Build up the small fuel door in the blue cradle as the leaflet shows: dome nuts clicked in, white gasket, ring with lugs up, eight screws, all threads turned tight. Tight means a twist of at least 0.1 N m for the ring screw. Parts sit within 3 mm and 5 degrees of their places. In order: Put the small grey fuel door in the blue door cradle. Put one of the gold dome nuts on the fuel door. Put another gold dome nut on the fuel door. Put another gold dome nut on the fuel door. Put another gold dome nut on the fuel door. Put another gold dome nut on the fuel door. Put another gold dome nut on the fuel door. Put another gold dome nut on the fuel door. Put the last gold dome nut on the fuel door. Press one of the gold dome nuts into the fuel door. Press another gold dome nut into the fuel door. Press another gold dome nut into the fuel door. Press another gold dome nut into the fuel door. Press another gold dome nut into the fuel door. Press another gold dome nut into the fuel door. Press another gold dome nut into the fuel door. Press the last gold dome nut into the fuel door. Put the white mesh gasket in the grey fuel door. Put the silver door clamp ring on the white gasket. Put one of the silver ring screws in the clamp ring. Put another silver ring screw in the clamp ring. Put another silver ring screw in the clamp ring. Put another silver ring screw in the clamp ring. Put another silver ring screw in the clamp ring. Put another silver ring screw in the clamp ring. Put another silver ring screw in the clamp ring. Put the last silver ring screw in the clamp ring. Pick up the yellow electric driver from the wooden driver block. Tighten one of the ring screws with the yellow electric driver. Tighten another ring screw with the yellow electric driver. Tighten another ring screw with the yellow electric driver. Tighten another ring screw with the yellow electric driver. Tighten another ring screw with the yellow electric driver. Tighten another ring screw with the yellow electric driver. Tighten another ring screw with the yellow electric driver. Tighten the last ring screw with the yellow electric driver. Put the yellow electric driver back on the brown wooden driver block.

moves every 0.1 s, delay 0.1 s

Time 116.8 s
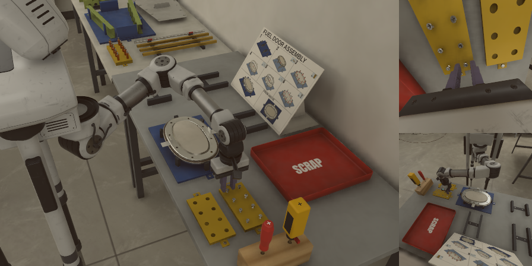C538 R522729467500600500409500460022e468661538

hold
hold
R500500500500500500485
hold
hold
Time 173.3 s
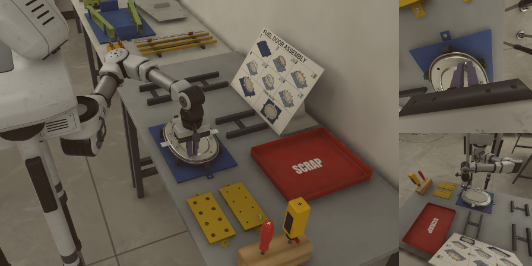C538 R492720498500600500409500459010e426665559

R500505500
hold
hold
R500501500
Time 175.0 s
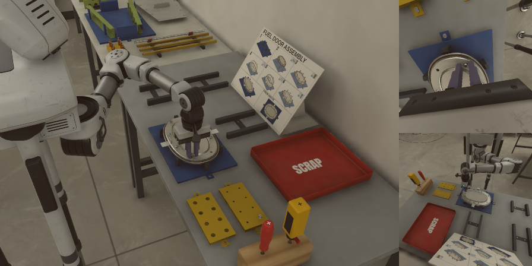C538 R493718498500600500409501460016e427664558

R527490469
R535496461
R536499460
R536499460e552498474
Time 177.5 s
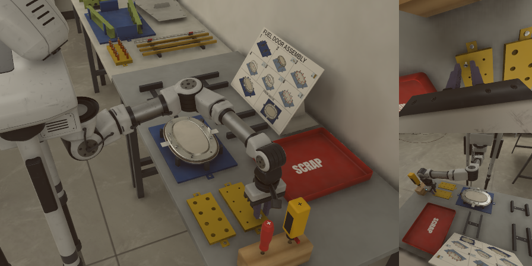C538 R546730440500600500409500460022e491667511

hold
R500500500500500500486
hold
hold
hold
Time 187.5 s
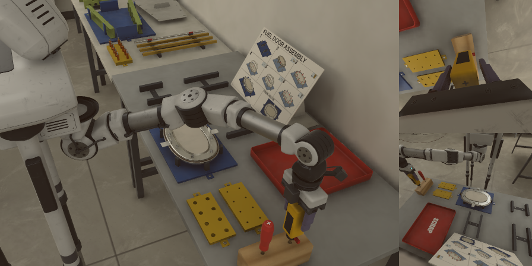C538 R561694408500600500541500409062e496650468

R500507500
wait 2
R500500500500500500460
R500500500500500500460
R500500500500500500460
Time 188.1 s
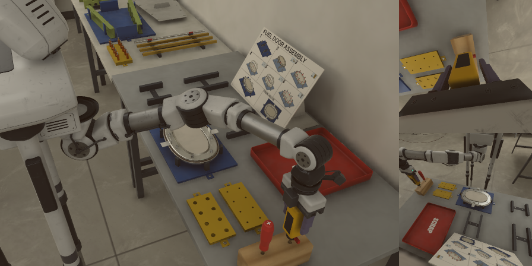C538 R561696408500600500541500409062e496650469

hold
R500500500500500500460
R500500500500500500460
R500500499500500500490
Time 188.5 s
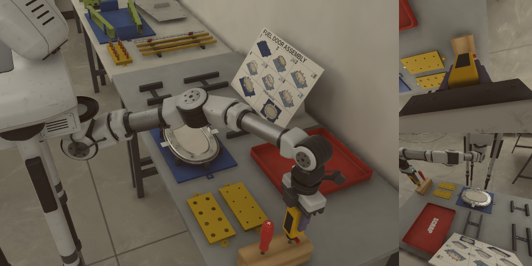C538 R561696408500600500541500409042e496650469

R500500499500500500490
R500500499499500500490
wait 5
R500492499
R500483499
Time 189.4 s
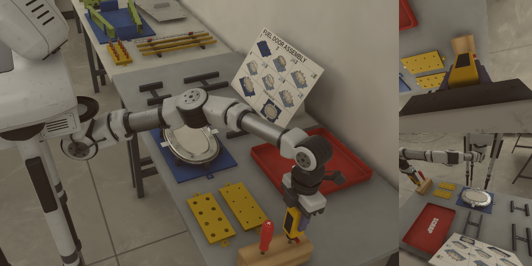C538 R561696408500600501542500409042e496650468

R500473500
R500467499
R500465499
R500466499
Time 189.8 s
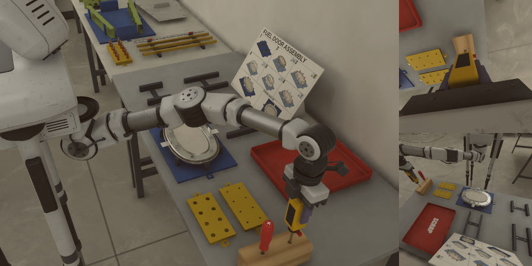C538 R561685408500600500542500409042e494646464

R499471500
R499479501
R500488500
hold
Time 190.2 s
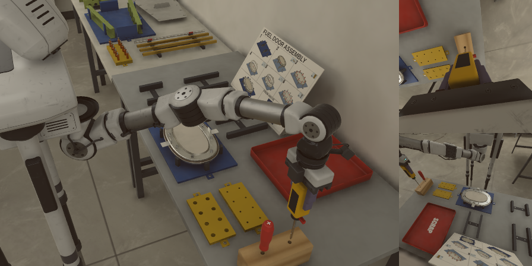C538 R561674408500600499542499409042e492642459

hold
hold
R494499509
R487499518
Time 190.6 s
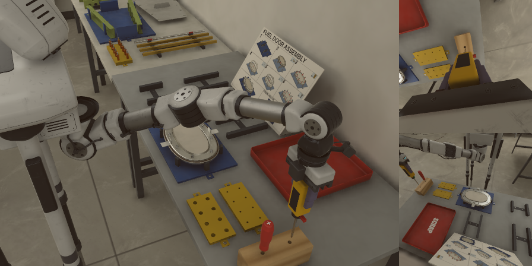C538 R561674408500600500541500409042e492642462

R479498531
R472498539
R468499543
R467500544500499501500e486497559
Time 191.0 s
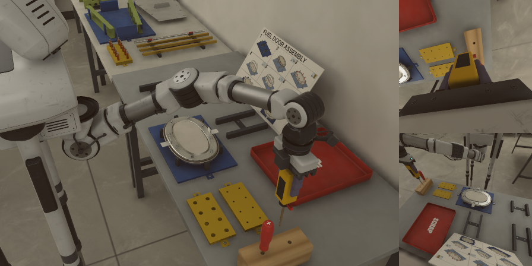C538 R551674421501600500542499409042e489637487

R467499544e486504556
R468499545e482504553
R468498545
R467499545
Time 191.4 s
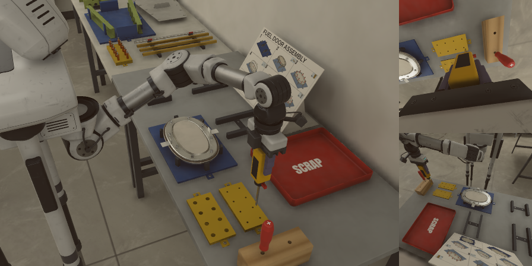C538 R537674440500600500542499409042e481638510

R467499544
R468499544
R468499544
R468499544500499501500
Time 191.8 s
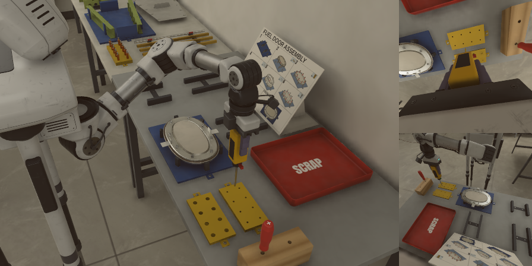C538 R523674458500600499542499409042e466638529

R468499544
R468499545e462511534
R468499545e457508531
R468499544e453505527
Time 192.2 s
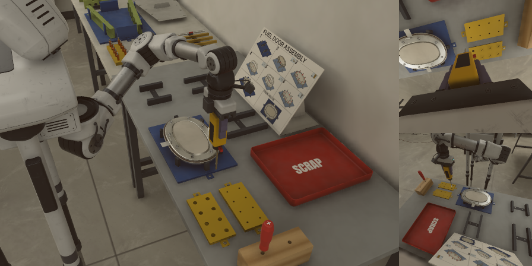C538 R509674477500600499543499410042e449641543

R468499544e454508524
R470501541501499500500e458514522
R477507532e468515517
R486512521
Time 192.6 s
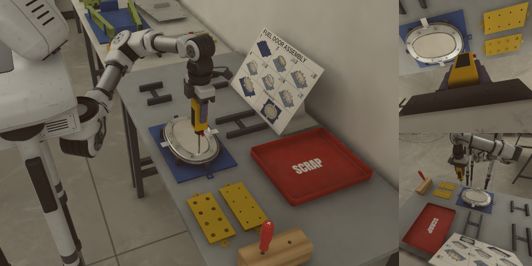C538 R496675494500600500544500410042e431646552

R493515511
R498516504e490502503
R500509501e494497500
R500502500e498497499
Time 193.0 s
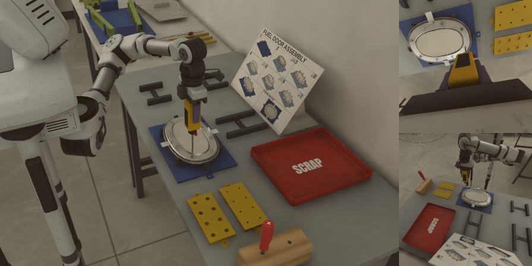C538 R493682498499600500544500410042e427648554

Re499499500
hold
hold
R500501499
R499503499
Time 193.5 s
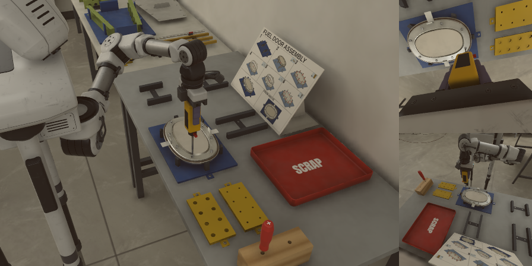C538 R493682498499600500544500410042e427648554

R499504500
R500503500
R500503500500501500500
R500504500
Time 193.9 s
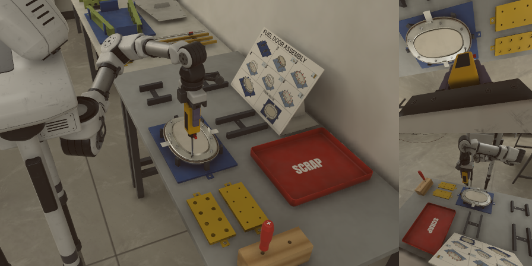C538 R493684498500600500544500410042e427649554

R500505500
hold
R500504500
hold
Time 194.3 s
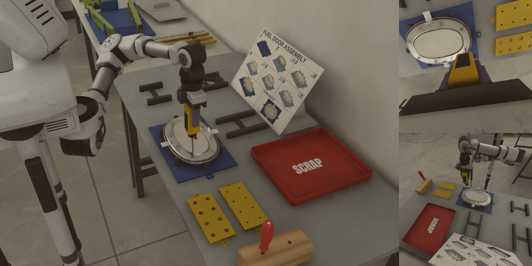C538 R493684498500600500543500410042e427649554

R500504500499501501500
R500503500
hold
hold
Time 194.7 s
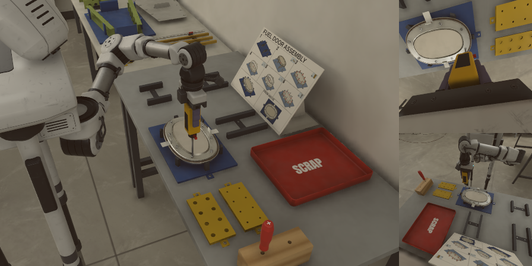C538 R493684498500600500543500410042e427649555

R500504500
hold
R500504500500501500500
hold
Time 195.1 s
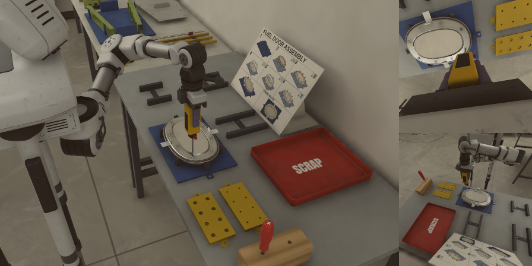C538 R493684498499600500542500409042e427650555

hold
R500503500
hold
hold
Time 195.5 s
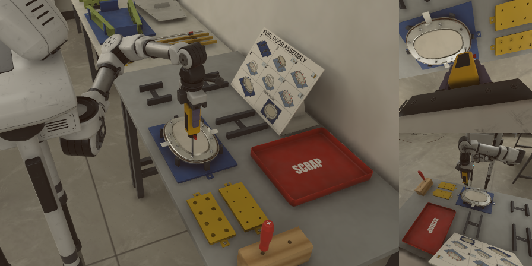C538 R493684498500600500542500409042e427650555

R500504500500501501500
hold
hold
hold
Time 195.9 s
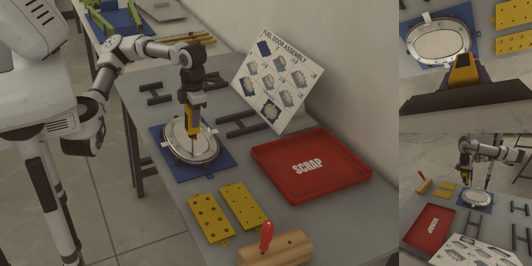C538 R493685498499600500541500409042e427650555

hold
hold
R499504500500501500500
hold
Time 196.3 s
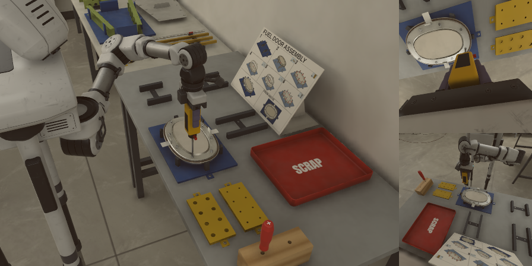C538 R493685498499600500541500409042e427650555

R500503500
hold
R500504500
hold
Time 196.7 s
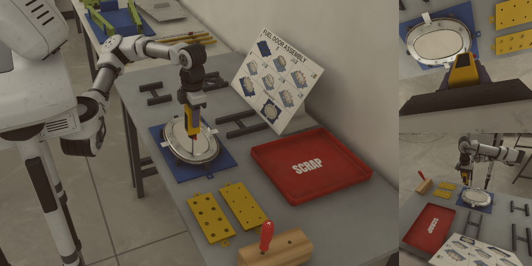C538 R493685498500600500540500409042e427650555

hold
R500504500500501501500
hold
hold
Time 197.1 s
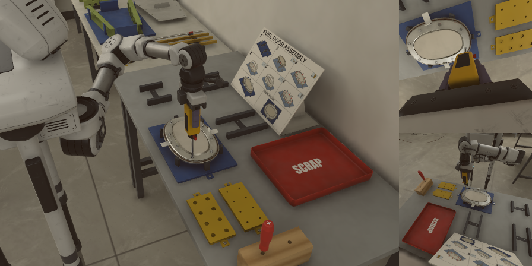C538 R493685498500600500540500408042e427650555

hold
hold
R500504500500501500500
hold
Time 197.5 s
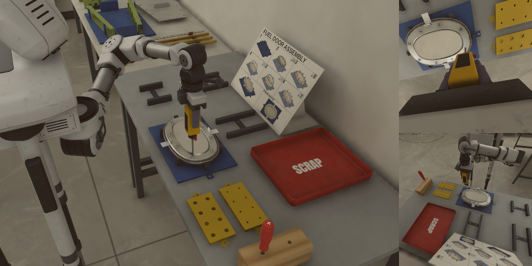C538 R493685498499600500540500408042e427650555

hold
hold
hold
hold
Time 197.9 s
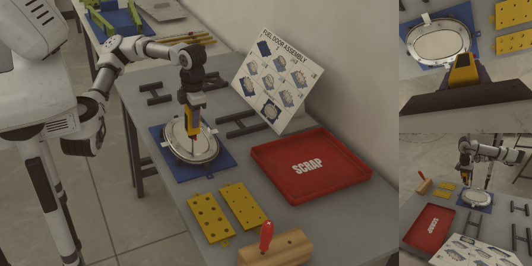C538 R493685498500600500540500408042e427650555

hold
R500499500500500500500
hold
hold
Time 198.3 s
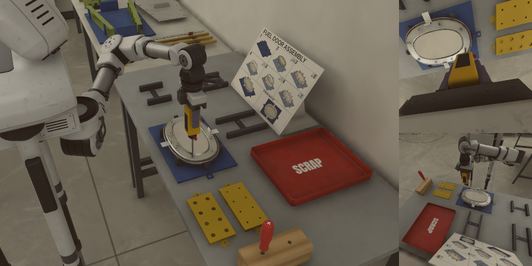C538 R493685498499600500542500409042e427650555

hold
hold
R501499500500499500500
R501499500500495500500
R500496500
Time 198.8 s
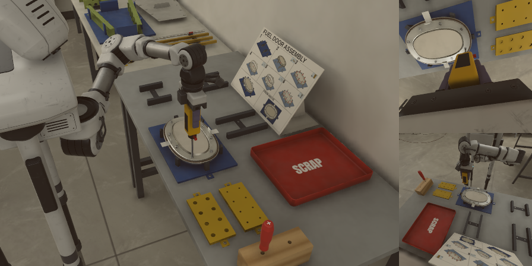C538 R493685498499600500543500410042e427649554

R500494500500498499500
R500492500
R499492501
R493495507
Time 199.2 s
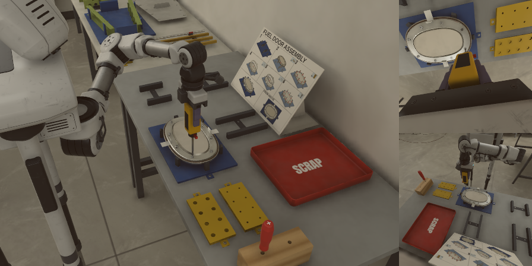C538 R493683498500600500546500411042e426648554

R485498514500501500500
R477499522500502500500e464499504
R472500526500502501500e456498503
R475499523500502501500e462501502
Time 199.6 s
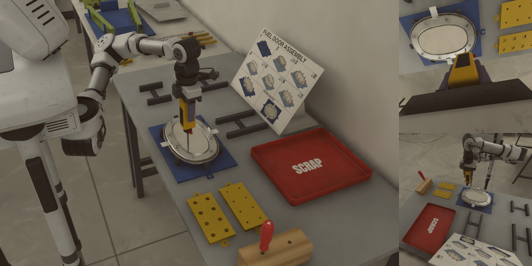C538 R485682505500600500545500410042e413648556

R482499517e471500500
R491500509e483498499
Re494498499
R500499500
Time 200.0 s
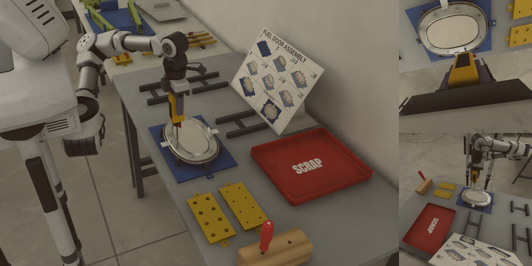C538 R479682511499600500543500410042e405648555

hold
hold
R499501500
R499503499
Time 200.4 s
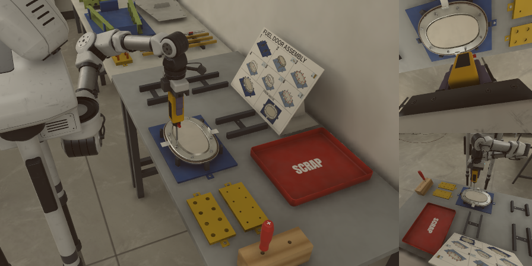C538 R479682511499600500543500410042e405648555

R499504499
R499504500500501500500
R500504500
R500504500
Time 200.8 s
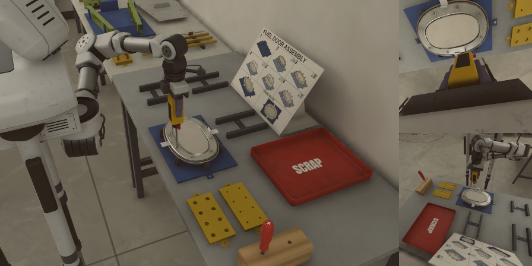C538 R479684511499600500543500409042e405649556

hold
hold
R500504500500501500500
hold
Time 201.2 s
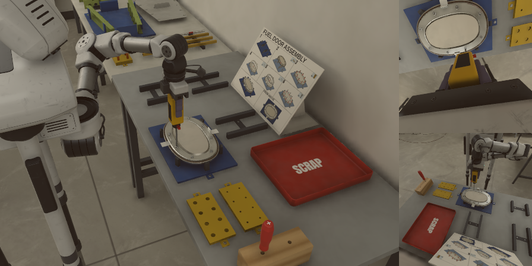C538 R478684511499600500542500409042e405649556

hold
hold
R500503500
hold
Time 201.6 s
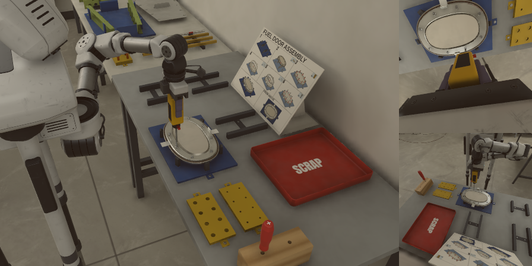C538 R478684511499600500542500409042e405649556

R500503500500501500500
hold
hold
R500504500
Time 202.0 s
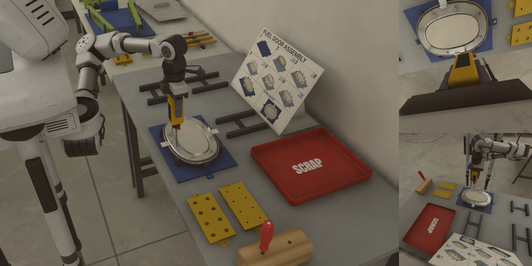C538 R478684511499600500541500409042e405650556

hold
hold
R501503500
R501503500500501500500
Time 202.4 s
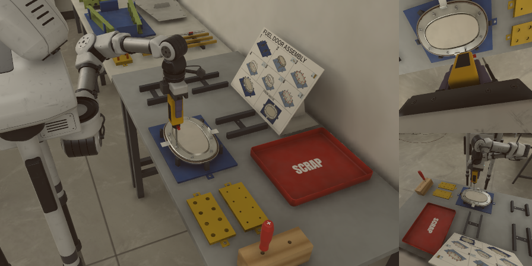C538 R478684511499600500541500409042e405650556

hold
R500503500
hold
hold
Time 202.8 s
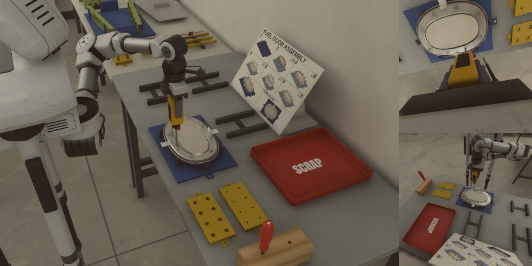C538 R478685511499600500540500409042e405650556

R500504500500501500500
hold
hold
R501503501
